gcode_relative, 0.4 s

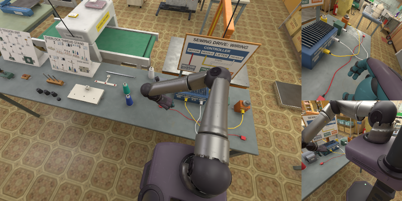R 458 169 155, 21 -2 -98, -8 -100 0, 39, tips 15 20 124, 24 74 125, 6 74 125, -10 40 66, -21 39 59. Base. Camera 8 171 953, 49 12 -86, 23 -97 0

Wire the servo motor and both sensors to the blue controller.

G91 G1 X10.5 Y13.5 Z-28.9 A0.1 B1.0 C24.4 S40.1
